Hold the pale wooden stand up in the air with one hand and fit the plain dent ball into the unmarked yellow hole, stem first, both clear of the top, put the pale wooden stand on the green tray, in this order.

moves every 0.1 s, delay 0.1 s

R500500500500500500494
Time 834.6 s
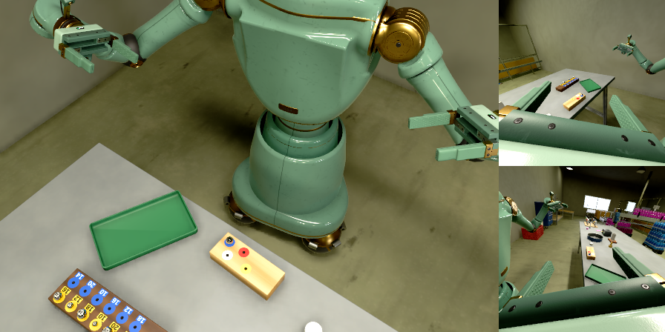C551 R429653445577510437444464426110e416699520 L576643385401508490493535593110e637698432

R502501497502500502500 L498501499502499500500
R505502492505501504494 L494503496506496499500
R507504486509502507500 L490506493510494497500
R509506482511503509494 L487509491513492496500
R511507479513503511500 L486510490515491496500
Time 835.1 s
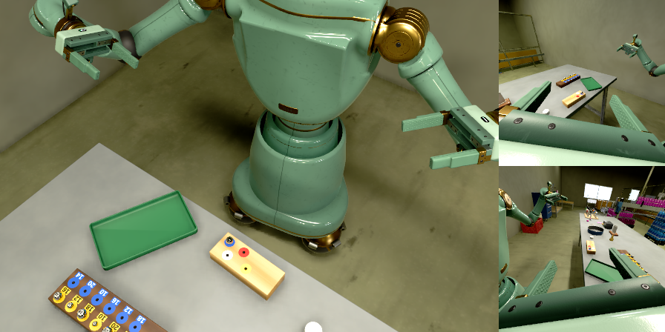C551 R432655439574525438446468423092e412693518 L572645382402513483486522597110e637698431

R511508478514503511494 L485510490516490496497
R511508478514504511500 L485510489516490496500
R510508479514504512494 L485511490515490496500
R510507479514503512500 L485511490515489496500e500494493
R510506479514503511494 L485511490515489496500e499492491
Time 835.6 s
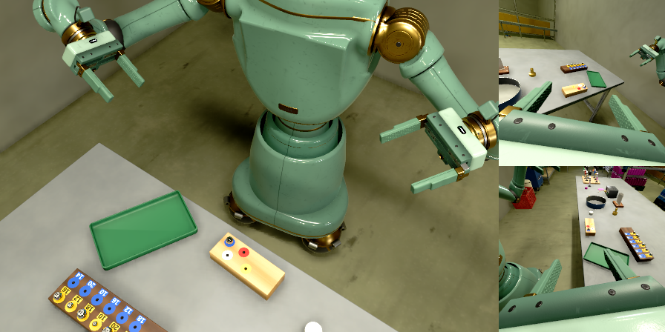C551 R438659427563556445448478418080e406679509 L563651376408527471469495595107e638694429

R510507479513504511500 L486512490515490496500e501489490
R510506479513504512494 L486512491515490496500e501487489
R511506479514504512500 L486512491515489495500e499486487
R510505479514503512494 L486511491515489495500
R510506480514503511500 L486511491515489496500
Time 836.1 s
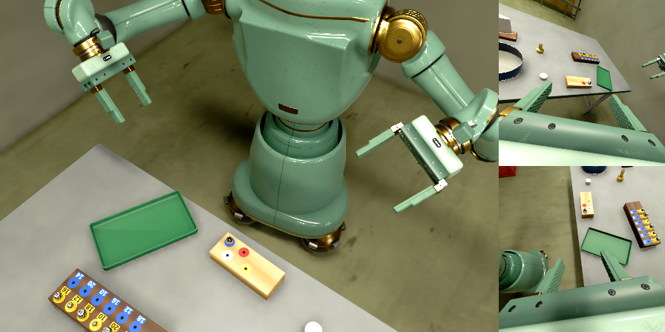C551 R444663415545580460447489416062e407664492 L555658371418544464450472582107e638688422

R510505480513503511494 L487512491515489495497
R510505480513503512500 L487512492515489495500
R510504481513503512494 L487511492515488496496
R508503484511503510500 L487511492515488496500
R506502487509503508500 L486512493515489495500
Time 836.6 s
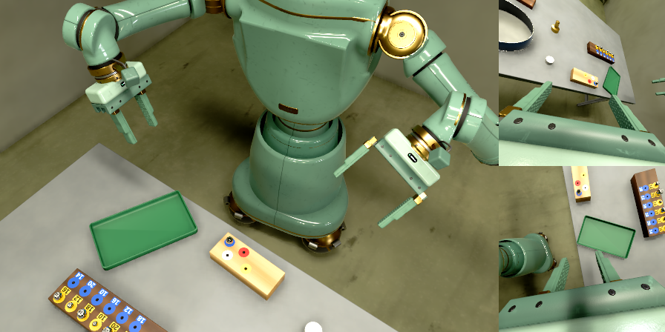C551 R449667405526595481444498417050e415649475 L548664365430561463432456558103e633680413

R504501492505502505500 L486511494514489495500
L487511493514488496500
R501499500500500500500 L487511493514488496500
L487511494514489496500
L487511494514489496497
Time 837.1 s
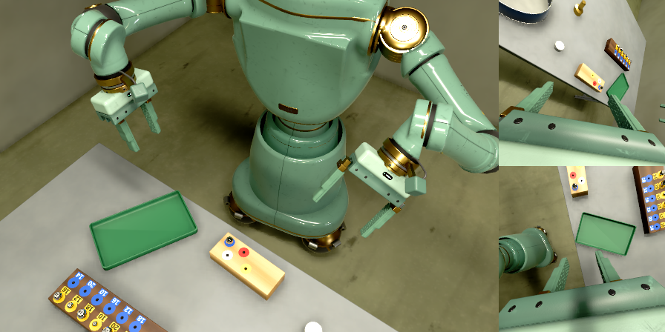C551 R450667402521597485442500418050e418646472 L540671361443575468418450529103e622676404

R500500501 L487511494514488496500
L487511495514488496500
L487511495514488496500e480488489
L487511495514488496500e481487490
L487510495514488496500e481487491
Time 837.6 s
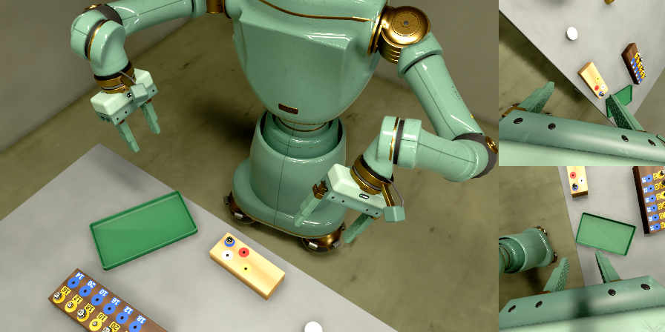C551 R450667402521597485442500418050e418646472 L532677358455587479412453496100e611671398

L487511495514488496500e481489492
L487511495514488497500
L487511495514488497500
L486511495513487497497e479490494
L486511496513487497500
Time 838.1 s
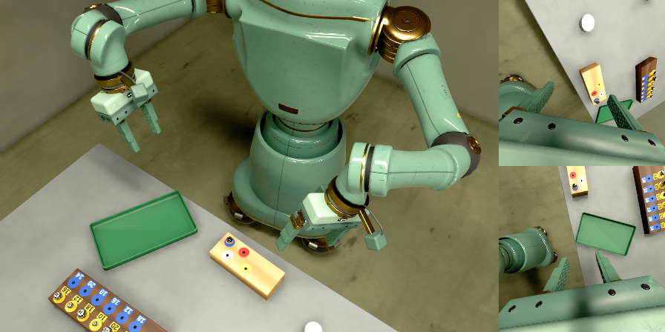C551 R450667402521597485442500418050e418646472 L525684355464593495414464464097e599665394

L487511496514488497500
L487512496514488497500
L487512496513487497500
L487513496513487497500
L486513496513487498500
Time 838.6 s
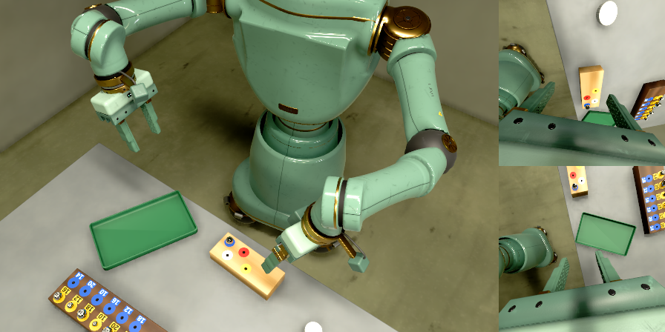C551 R450667402521597485442500418050e418646472 L517691352468594513424483437097e585663393

L486512497512488498500
L488512497512489498497
L491510497509491499497
L494506498505494500500
R501499501 L497503499503496500500
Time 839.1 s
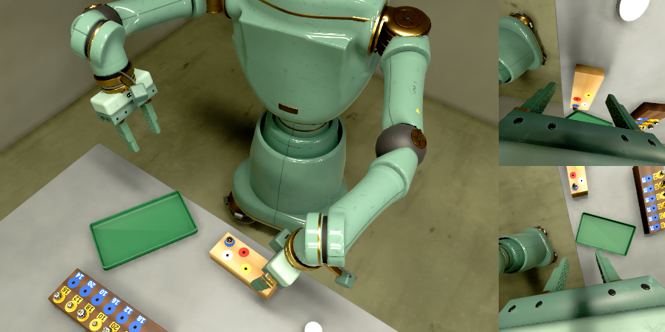C551 R450667402521597485442500418050e418646472 L511697351467591526436499423094e572660394

L498501500
hold
hold
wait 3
L501499501
R501499501
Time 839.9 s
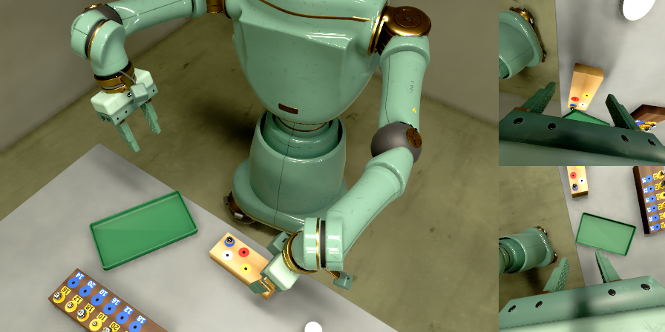C551 R450667402521597485442500418050e418646472 L510697351467591526438500422094e571660394

hold
hold
L500500501
L496507501
L492514501500499500490
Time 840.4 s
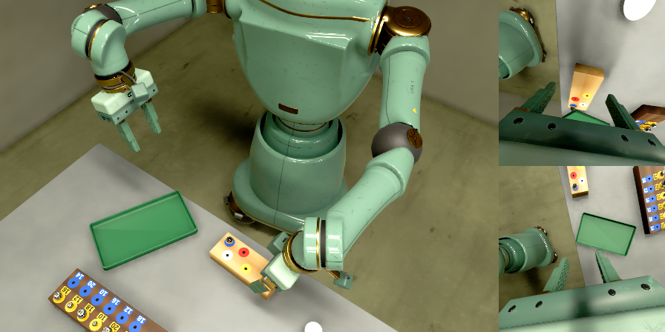C551 R450667402521597485442500418050e418646472 L510698351467591526438500422094e571661394

L493520502
L496523501500500501492
L499520501500500501500
L500514501
L500506501
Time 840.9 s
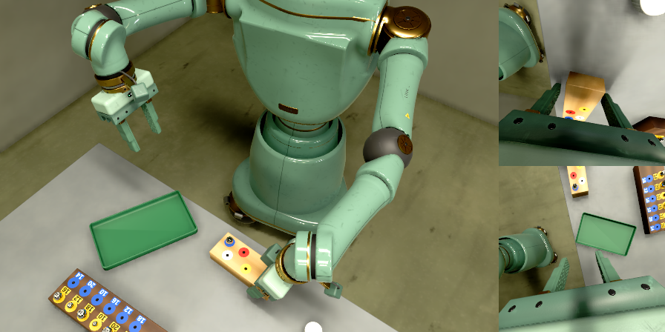C551 R450667402521597485442500418050e418646472 L508709351466590526438500421076e569666396

hold
hold
L501499500500500500468
hold
hold
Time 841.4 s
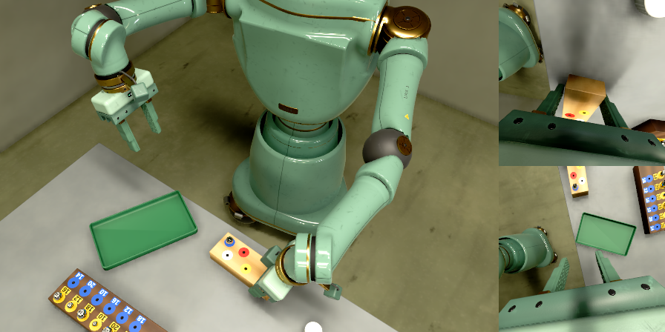C551 R450667402521597485442500418050e418646472 L508709351466590526438500421060e568666396

hold
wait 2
L500493501
L499486501
L498476502500499500500
R501499500 L496470504500498501500
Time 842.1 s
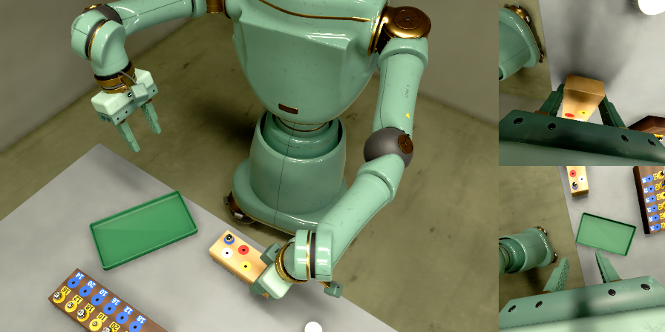C551 R450667402521597485442500418050e418646472 L507704351466591526439500421060e569664395

R504499497 L490468510500496501500
R508501493 L483470517501494500500
R512502488 L476477523501494500500
R514503485 L473485527500494501500
R517505482e517503482 L471492529500493501500
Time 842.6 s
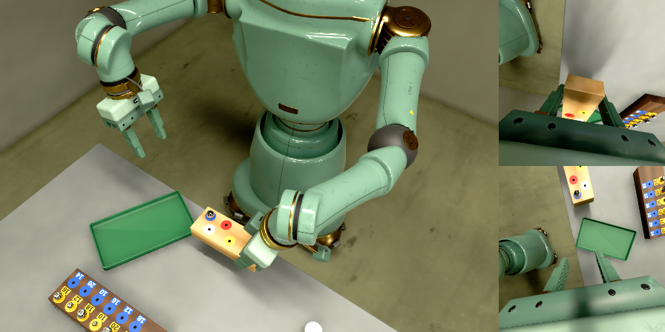C551 R455668396521597485442500418050e422646467 L496691362463591521449499414060e570663395

R519506480e519505481 L472495529501493501500e493509503
R517508482 L474496527501495501500e493504502
R513510486 L478497524500496501500
R508509492 L483497518500496500500
R504508497 L488498513
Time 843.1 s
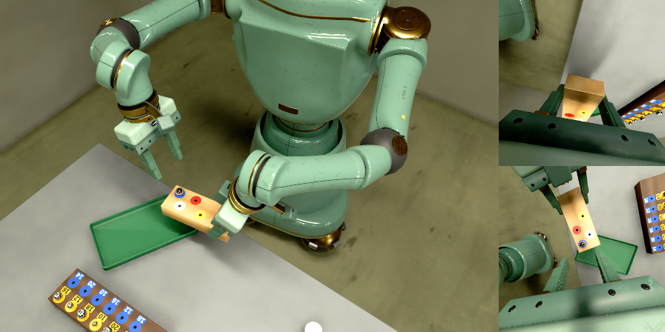C551 R462673389521597486442500418050e430648460 L484690374462591518457499410060e565667397

R502504499 L494498507500499501500
R501501500
hold
hold
hold
hold
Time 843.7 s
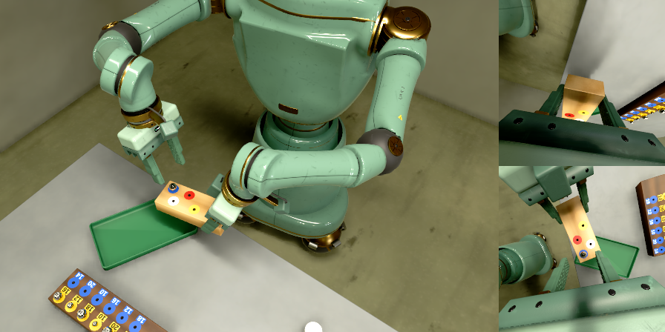C551 R463675388521597485442500418050e430649460 L483690375461590517458499409060e565667397

R501506500500500500492
R501513500500500500485
R501518500
R501519500500500500492
R502518500
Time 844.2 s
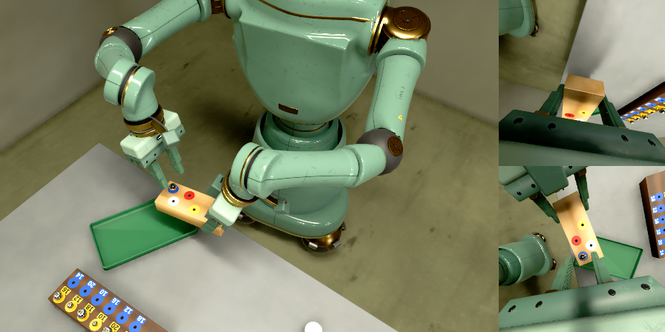C551 R463682388521597485442500418027e430654460 L483690375461590517458499409060e565667397

R501515500
R501512500
R500507500
R500503501
hold
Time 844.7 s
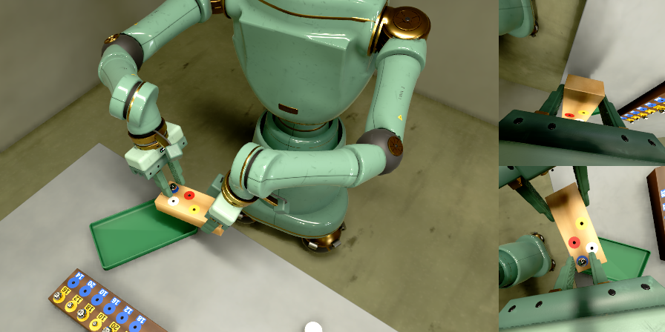C551 R463688388521597485442500418027e429658460 L483690375461590517458499409060e565667397

hold
R501499501500500501485
hold
hold
hold
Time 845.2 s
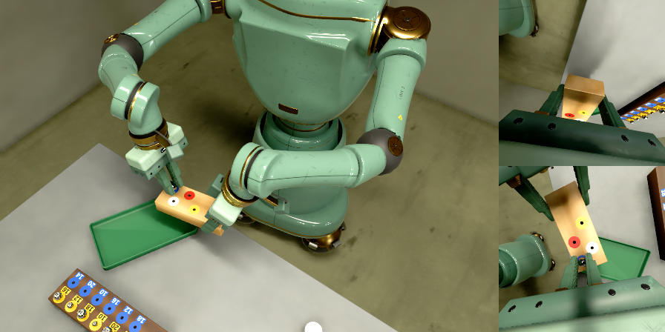C551 R463688388521597485442500418015e429658460 L483690375461590517458499409060e565667397

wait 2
R501496501
R501492501
R501488501
R500486501
R500484501500500499497
R501485501
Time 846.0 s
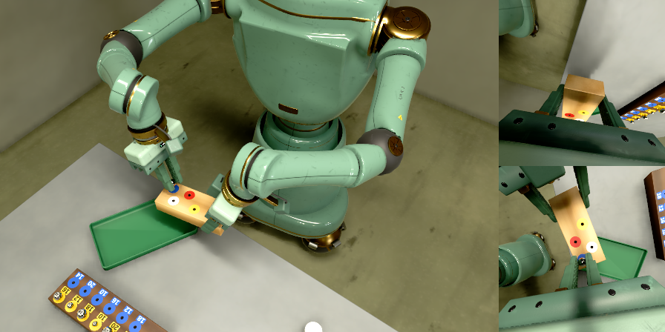C551 R463683388521597485443500418015e430654460 L483690375461590517458499409060e565667397

R505487497
R509490492
R515493486
R519495481499500501500e525495484
R520498479
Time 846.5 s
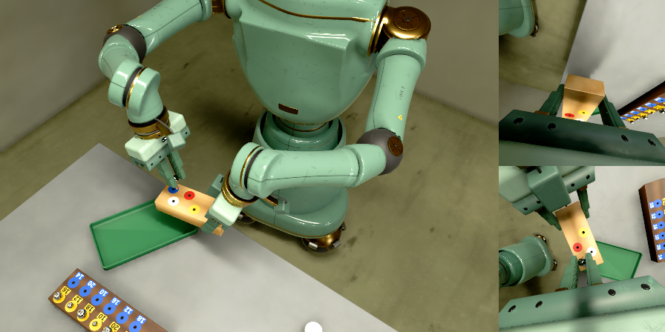C551 R468677383521597486443501418015e437649454 L483690375461590517458499409060e565667397

R518500481
R513502487
R508504493
R503504497
R501504499
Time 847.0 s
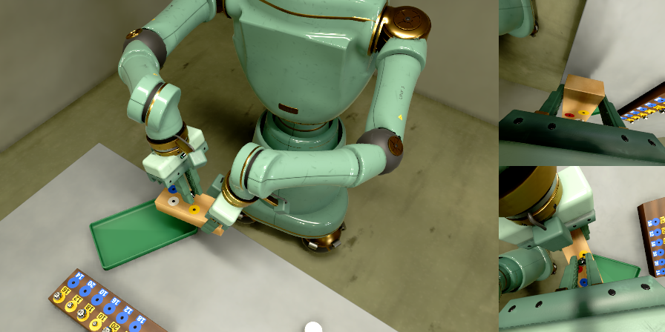C551 R475679375521597485443500418015e446648450 L483690375461590517458499409060e565667397

hold
R500501501
hold
hold
R500499500
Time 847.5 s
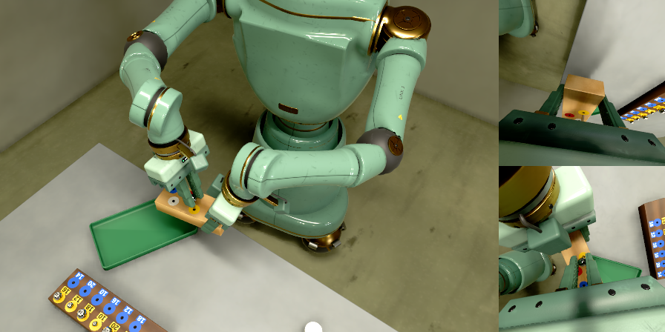C551 R475680375521597485442500418015e446649450 L483690375461590517458499409060e565667397

hold
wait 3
R500500501
R500501501
R500502501
R501502501
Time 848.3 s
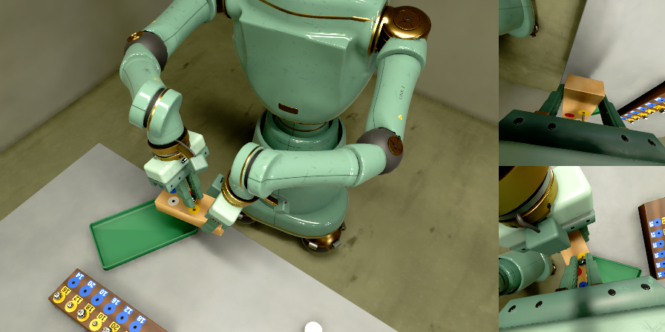C551 R475681375521597485443500418015e446649450 L483690375461590517458499409060e565667397

R501502501
hold
R500500501
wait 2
R500500500
R500502500
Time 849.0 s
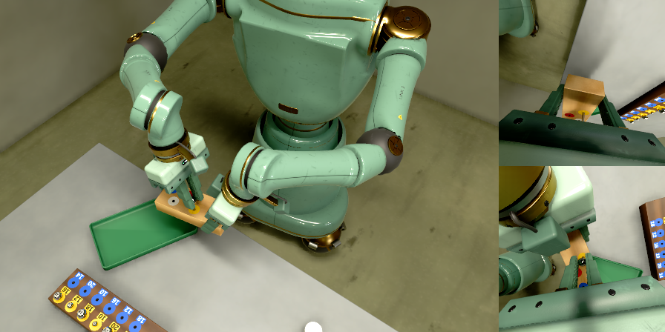C551 R475682375521597485442500418015e446650450 L483690375461590517458499409060e565667397

R500504501
R500504501
R501504501
R501504500
R501505500e498500500
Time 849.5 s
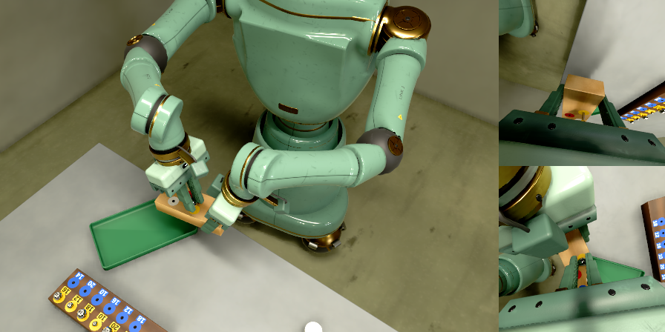C551 R475684375521597485442500418015e445651450 L483690375461590517458499409060e565667397

R501505500
R500505501
R501505501
R501504501
R501502500
